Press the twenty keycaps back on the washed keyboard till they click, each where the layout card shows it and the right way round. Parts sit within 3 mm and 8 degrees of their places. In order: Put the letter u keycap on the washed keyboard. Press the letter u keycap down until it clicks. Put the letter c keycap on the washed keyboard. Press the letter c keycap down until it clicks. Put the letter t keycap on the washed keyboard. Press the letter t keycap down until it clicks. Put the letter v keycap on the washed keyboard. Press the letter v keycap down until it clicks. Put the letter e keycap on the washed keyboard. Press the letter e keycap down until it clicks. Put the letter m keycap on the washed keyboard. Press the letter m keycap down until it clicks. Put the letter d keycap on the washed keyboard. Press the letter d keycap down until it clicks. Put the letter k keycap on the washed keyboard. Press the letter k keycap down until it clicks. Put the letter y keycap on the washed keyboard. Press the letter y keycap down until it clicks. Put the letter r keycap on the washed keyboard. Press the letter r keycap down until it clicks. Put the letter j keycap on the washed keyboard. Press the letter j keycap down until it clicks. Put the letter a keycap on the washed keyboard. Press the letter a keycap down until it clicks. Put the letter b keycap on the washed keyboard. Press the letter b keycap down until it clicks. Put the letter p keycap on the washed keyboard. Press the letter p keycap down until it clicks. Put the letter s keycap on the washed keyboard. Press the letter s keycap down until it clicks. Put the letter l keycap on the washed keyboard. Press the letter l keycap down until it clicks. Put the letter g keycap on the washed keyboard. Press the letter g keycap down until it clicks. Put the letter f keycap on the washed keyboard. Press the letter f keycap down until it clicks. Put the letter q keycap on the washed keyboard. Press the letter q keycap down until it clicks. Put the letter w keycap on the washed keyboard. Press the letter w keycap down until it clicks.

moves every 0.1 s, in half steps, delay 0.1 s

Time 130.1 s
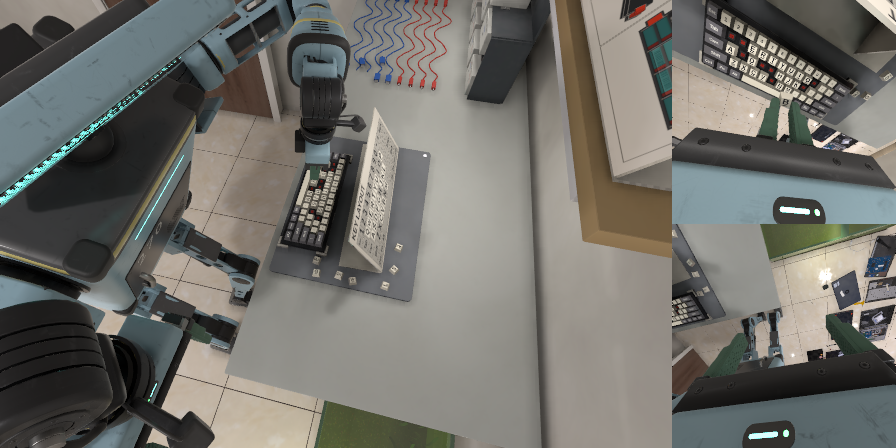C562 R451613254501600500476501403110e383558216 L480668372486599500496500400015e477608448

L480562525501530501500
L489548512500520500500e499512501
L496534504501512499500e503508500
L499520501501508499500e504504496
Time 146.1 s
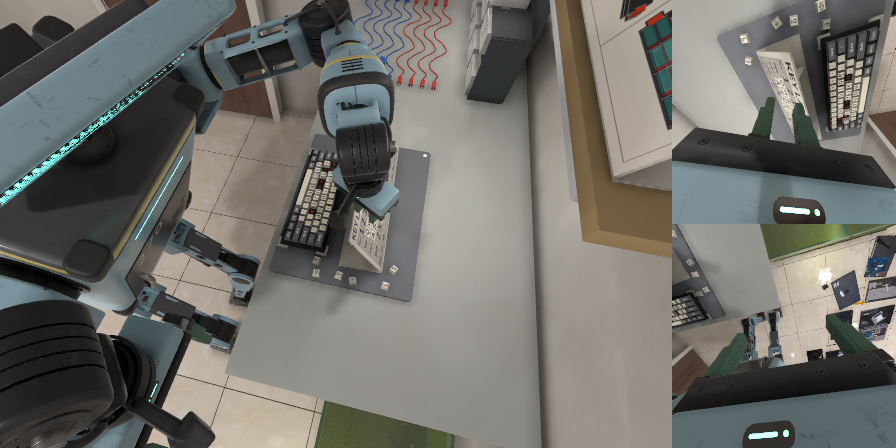C562 R451613254501600500476501403110e383558216 L515652332510599509437499578026e495602402

L549544464499578499500
L542548468500578497500
L537556471500578497500
L533560473499578499500
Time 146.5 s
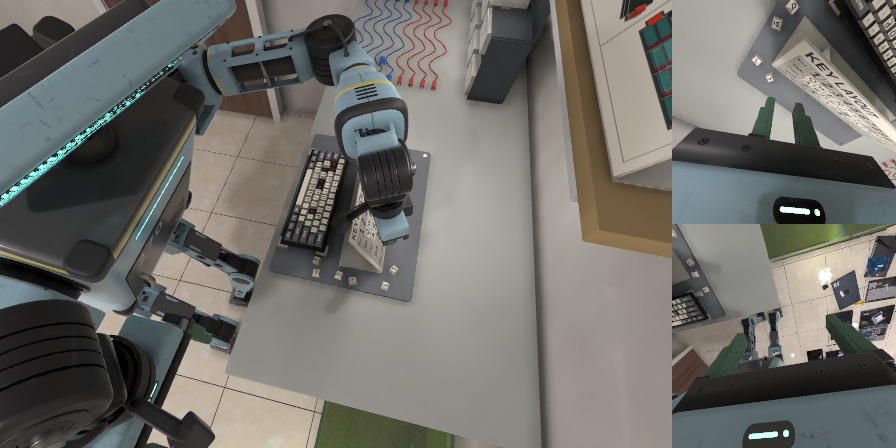C562 R451613254501600500476501403110e383558216 L524662325513599502490500600026e496609398

L527562476500578500500e504534490
L523564481500578500500e504534490
L518562484499572499500e503532494
L512564487499564499500
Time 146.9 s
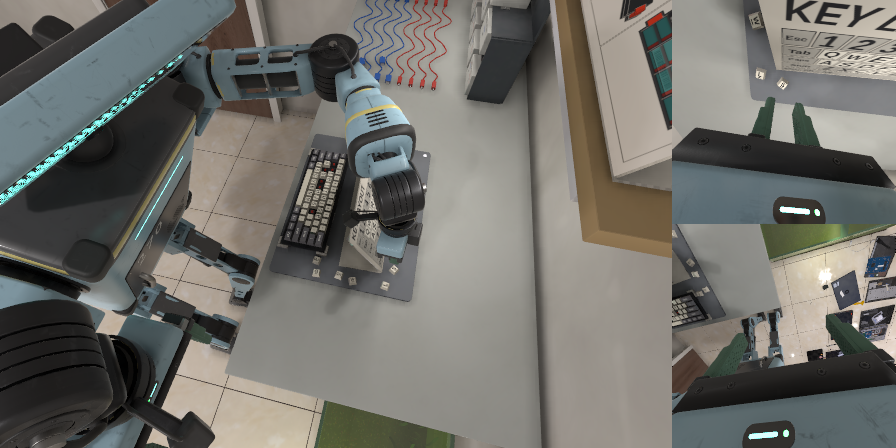C562 R451613254501600500476501403110e383558216 L529676321511599494545500589026e497616396

L509548490500550497500
L505538494501536499500
L503520497500522500500
L500512500500510500500
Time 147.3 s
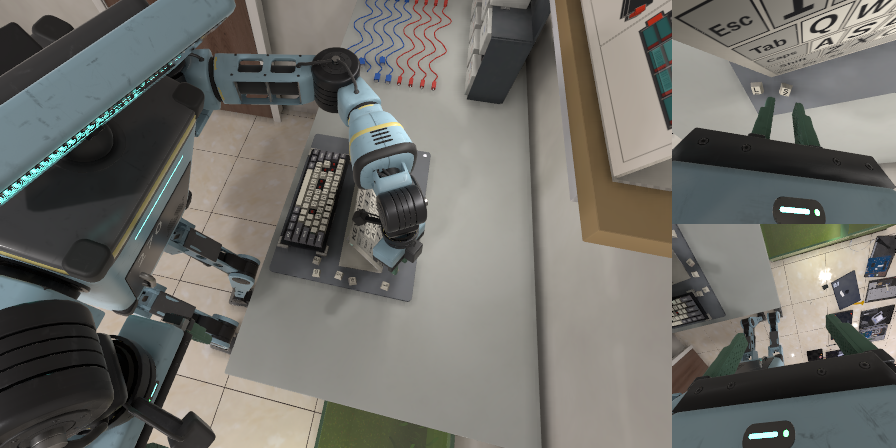C562 R451613254501600500476501403110e383558216 L530684319510599491569500573026e497621395

L500504500
L500502500500502500500
hold
hold
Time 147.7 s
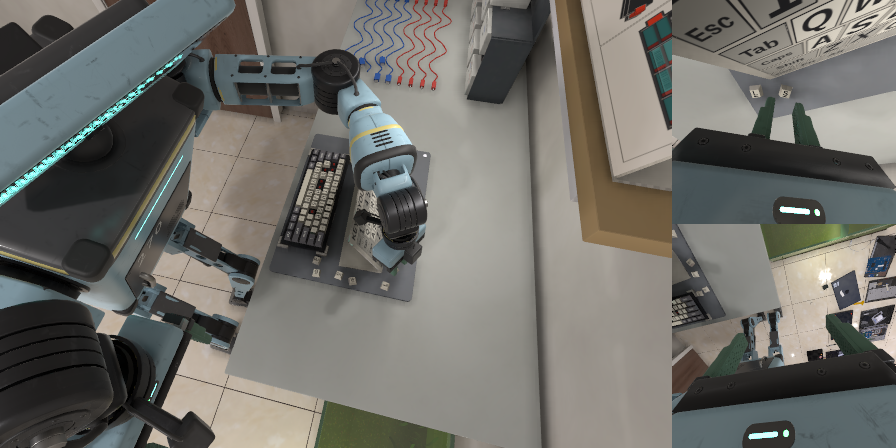C562 R451613254501600500476501403110e383558216 L530685319510599491570500571026e497622395

L501508499
L501518499499500499500
L501524499
L503522500
